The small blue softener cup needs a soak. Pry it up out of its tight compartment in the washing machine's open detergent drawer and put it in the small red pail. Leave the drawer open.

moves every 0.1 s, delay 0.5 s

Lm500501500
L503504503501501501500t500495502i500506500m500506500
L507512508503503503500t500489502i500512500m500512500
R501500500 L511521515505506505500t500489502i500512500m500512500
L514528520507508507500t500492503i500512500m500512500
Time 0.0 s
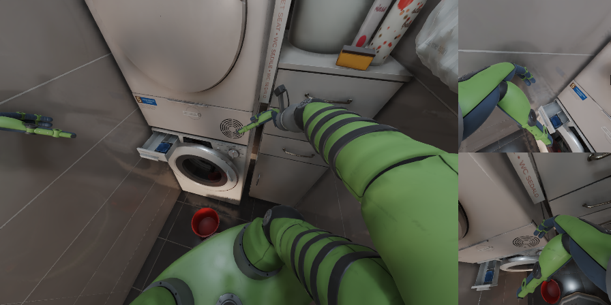C551 R518595360424560523548529583118t515472641i523610644m506610644e538531233 L379573332537568563588496453118t515527641i523390644m506390644e414527194

L516531523508508509500t500490500i500512500m500512500
L516532524508508510500i500512500m500512500
L516531525508507511500t500495498i500512500m500512500
L515530526507507511500t500495500i500512500m500512500
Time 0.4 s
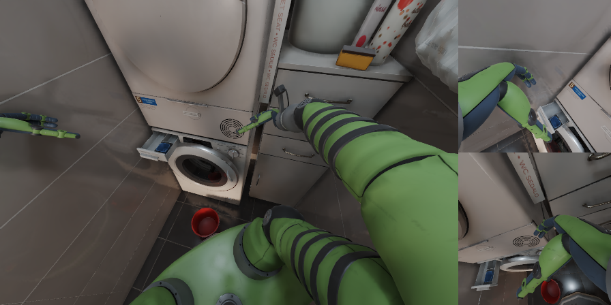C551 R518595360424560523548529583118t515472641i523610644m506610644e538531233 L381576334537567564587499451106t515520643i523399644m506398644e413527195

L514530527507506511500t500493499i500512500m500512500
L514530527507505512500t500490499i500512500m500512500
L514530528506505512500t500493500i500512500m500512500
L513530527505505513500t500491501i500512500m500512500
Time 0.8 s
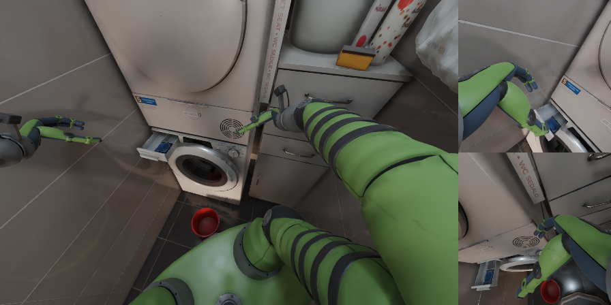C551 R518595360424560523548529583118t515472641i523610644m506610644e538531233 L386587342536566566581513442080t515508644i523414644m506414644e410527201

L513529528505505513500t500488502i500505500m500505500e481509542
L513529528505505513500t500488501i500505500m500505500
L512529529504504513500t500488501i500504500m500504500
L512529529504504513500t500488500
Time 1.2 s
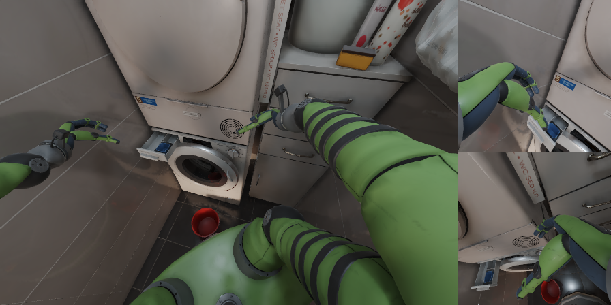C551 R518595360424561523548529583118t515472641i523610644m506610644e538531233 L391598353532565569573530438059t515503644i523429644m506429644e405526214

L512529529503504514500t500497500i500503499
L512529529502504514500t500489501i499507497m500504498
L513528529501504514500t499497500i500499500m500499500
L513528529500504514500t500493500i500502499m500501499
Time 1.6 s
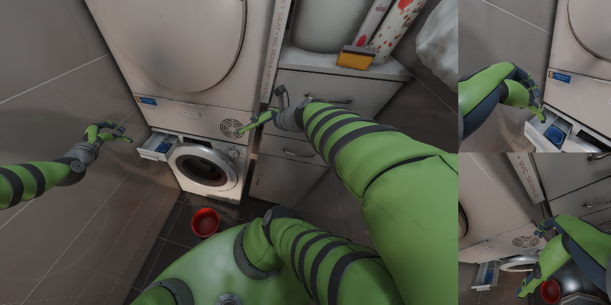C551 R518595360424560523548529583118t515472641i523610644m506610644e538531233 L395610363525565571562545436036t515489646i523438644m506438644e398529229

L513528529499503514500t500501500i501496502m500498501
L513528529499503515500t500501500i500498501
L515527529499502515500
L516527528498502515500
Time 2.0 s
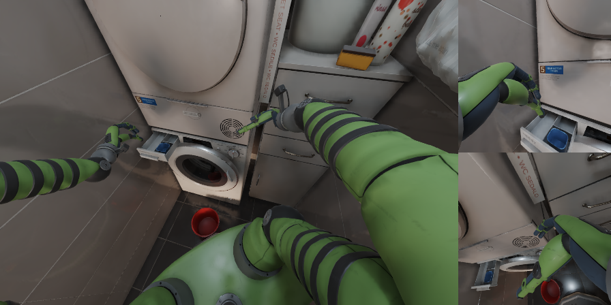C551 R518595360424561523548529583118t515472641i523610644m506610644e538531233 L399621374517567572550557435019t515478647i523445642m506443643e394535246

L515523525498502512500
L512517520498501510500
L507510512499500506500
L505504505
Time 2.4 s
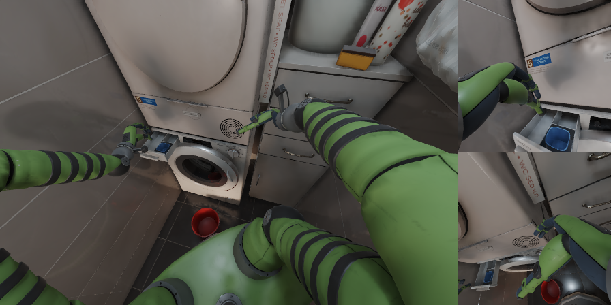C551 R518595360424561523548529583118t515472641i523610644m506610644e538531233 L403632385508570571535565432021t515477647i523441644m506441644e395541262

L501501500500500501500
hold
R500499499
hold
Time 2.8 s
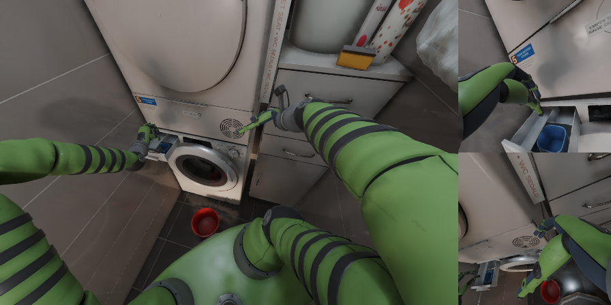C551 R518595360424561523548529583118t515472641i523610644m506610644e538531233 L408640394498573569524567430021t515477647i523441644m506441644e399547275

hold
hold
L501498498
hold
hold
L500498499
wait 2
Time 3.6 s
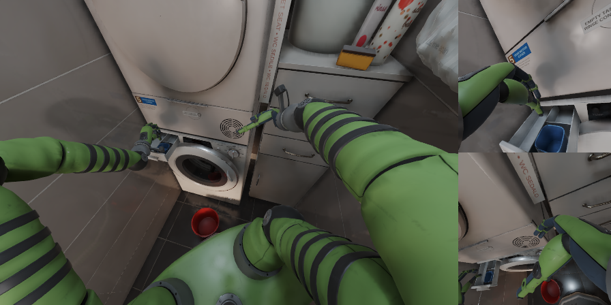C551 R518595360424561523548529583118t515472641i523610644m506610644e538531233 L408641395497573569523567430021t515477647i523441644m506441644e400548277

L500507501501500503500
L499517504503501506500
L498528507504501509500
L497535508505501510500
L498536507504501508500
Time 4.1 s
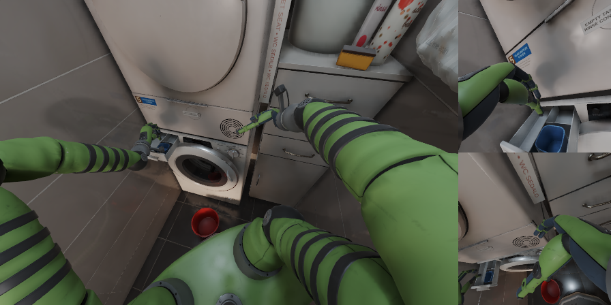C551 R518595360424561523548529583118t515472641i523610644m506610644e538531233 L408641395497573569523567430021t515477647i523441644m506441644e400547277

L499533504503501506500
L500528501
L500524498
L501517495
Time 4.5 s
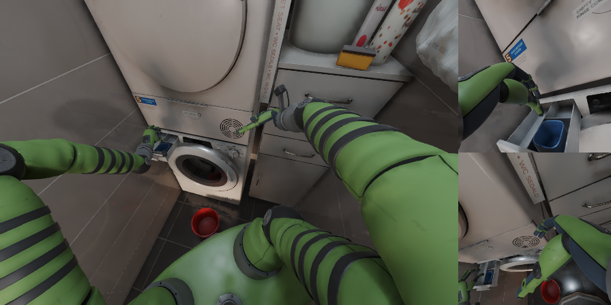C551 R518595360424561523548529583118t515472641i523610644m506610644e538531233 L407648397492570571517571432021t515477647i523441644m506441644e400551282

L501510493
hold
L501501497
hold
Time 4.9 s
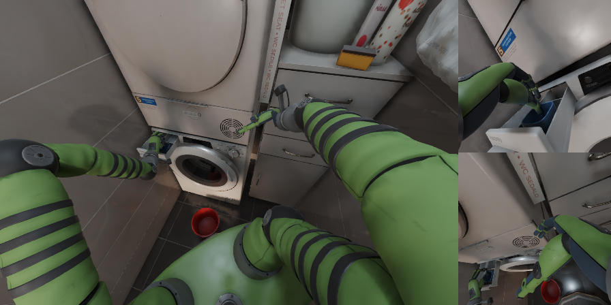C551 R518595360424561523548529583118t515472641i523610644m506610644e538531233 L407660399488567573511574434021t515477647i523441644m506441644e400561291

Li500503499
Li500504499
Lt500498500i500503499m500503500
Lt500496499i500502499m500505500
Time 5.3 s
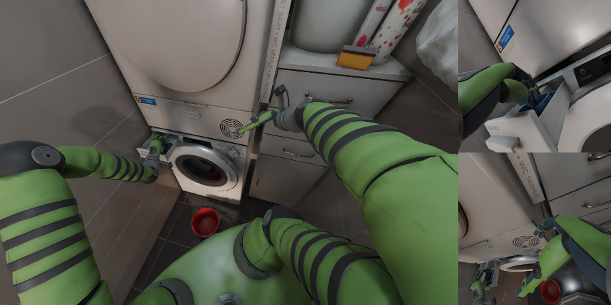C551 R518595360424560523548529583118t515472641i523610644m506610644e538531233 L407663397488567574511575434023t515477647i523438645m506441644e399564293

Lm500505500
Lt500496500m500505500
L501500499t500495500i500502500m500505500
Lt500495500m500505500
Lt500497500i499504499m500501499
Lt500495500i499506498m500501498
L501499499t500494500
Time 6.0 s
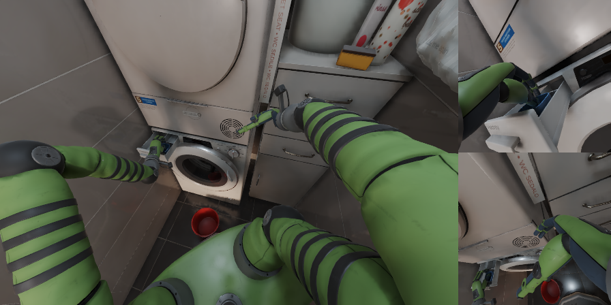C551 R518595360424561523548529583118t515472641i523610644m506610644e538531233 L407663397488567574511575434017t515473646i524438644m506445644e399564293

L500492498t500492500i499508498m500504498
L500483497i499508498m500505498
L500470496501500500500t500493500m500506498
L500463494502500500500t500492499i500503499m500506498
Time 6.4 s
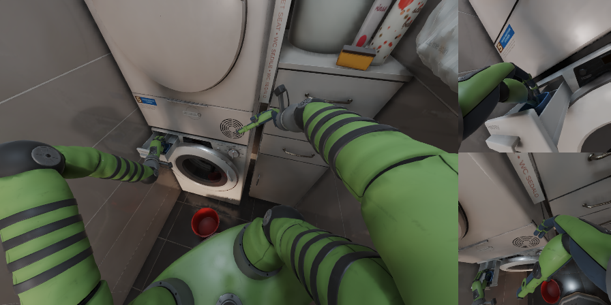C551 R518595360424560523548529583118t515472641i523610644m506610644e538531233 L407663397488567574511575434012t515470646i524438645m506448645e399564293

L498457492504500501500t500492499i500504499
L497456490505500501500t500491499i499505499m500505499
L498463491504500501500t500490498i499506498m500506498
L499473493503500500500t500488498i499506498
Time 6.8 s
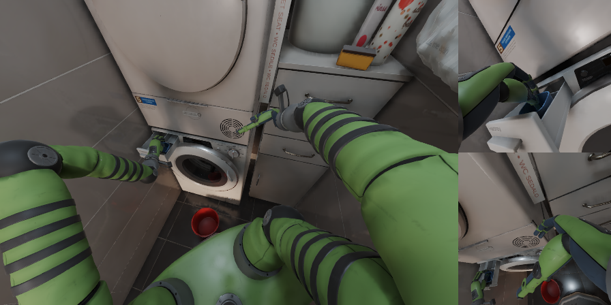C551 R518595360424561523548529583118t515472641i523610644m506610644e538531233 L407661397488567573511574434005t515466647i523444643m506448643e399562292

L500485496t500487498i499507498m499507498
Lt500484498i499508497
Lt501483498i499509497m499508497
Lt500489499i499505498m500506498
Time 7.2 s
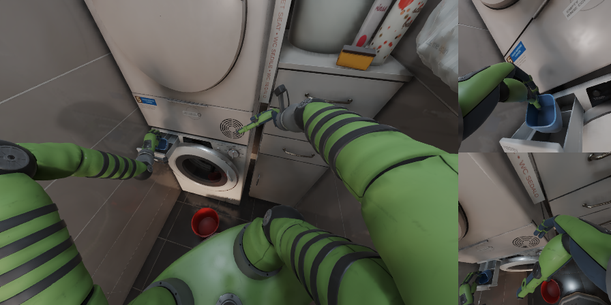C551 R518595360424560523548529583118t515472641i523610644m506610644e538531233 L406646394488564576511577437000t516463646i523447642m506451643e399553284

hold
L501498499
L508494496500503499500
L518490492499507497500
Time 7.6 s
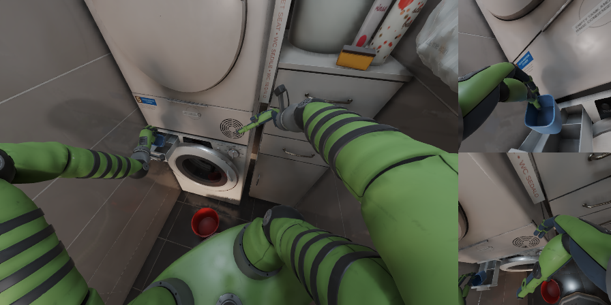C551 R518595360424560523548529583118t515472641i523610644m506610644e538531233 L406639393488562578511579439000t515463646i522449642m506452644e400549279

L531488487498512494500
L541490483496515491500
L546499480494517490500
L546509479493518489500
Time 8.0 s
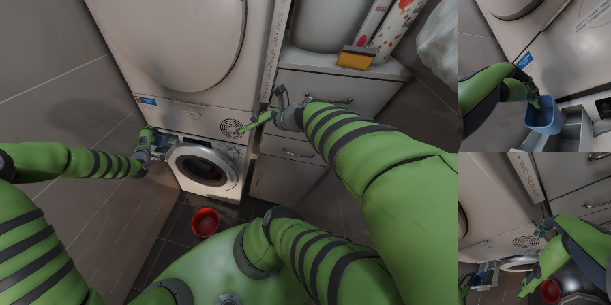C551 R518595360424561523548529583118t515472641i523610644m506610644e538531233 L406639393488562578511579439000t515464646i522449642m506452644e400549279

L544520478492519490500t501486499i499506498m500507497
L541528478492519490500t501484498i499507497
L537537478492519491500t501482497i499509496m500508496
L534543479492518491500
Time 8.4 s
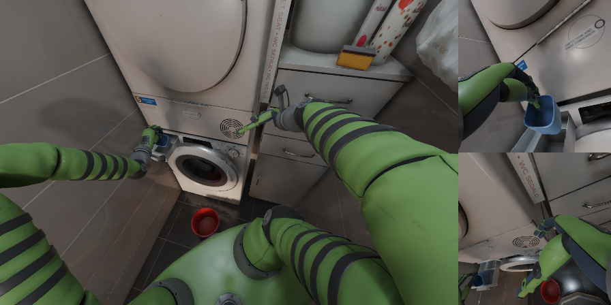C551 R518595360424560523548529583118t515472641i523610644m506610644e538531233 L416636389502564577508577436000t515464646i522449642m506452644e399546274

L530547480492519492500e483531523
L527551480492520493500t501483498
L522554480492521495500
L518557480493521496500
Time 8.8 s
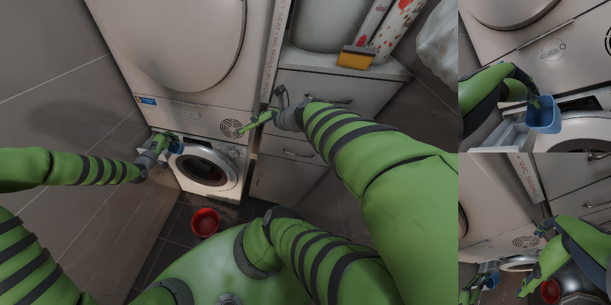C551 R518595360424560523548529583118t515472641i523610644m506610644e538531233 L434642381527569567501569428000t515463646i522449643m506452644e395547273

L514557481494521498500
L512558481495522500500e491546525
L508559481496522503500e498543525
L505559480497521505500e504541525
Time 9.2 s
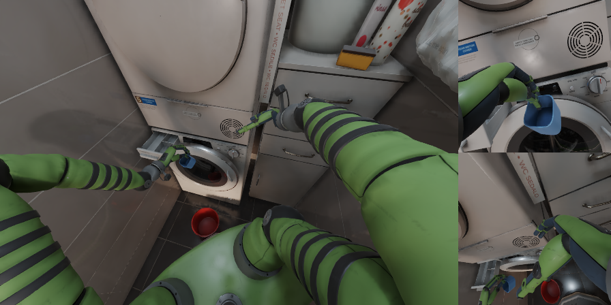C551 R518595360424560523548529583118t515472641i523610644m506610644e538531233 L447660372548571551490562422000t515463646i523449642m507452644e389558281

L503559479498520507500
L502558479498519510500
L501558478499518513500
L501558477499515516500
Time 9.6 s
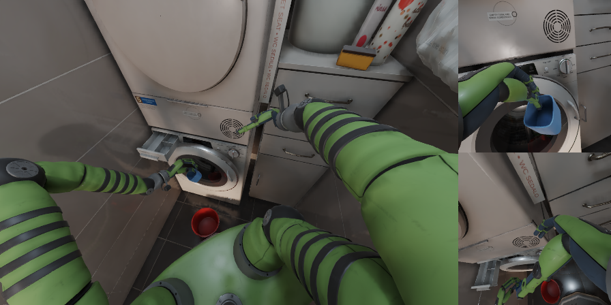C551 R518595360424561523548529583118t515472641i523610644m506610644e538531233 L454681364562573530471556423000t515463646i523449642m507452644e383576290

L501558476499512518500
L503556475499509520500
L504553475499506520500
L506549476499503520500
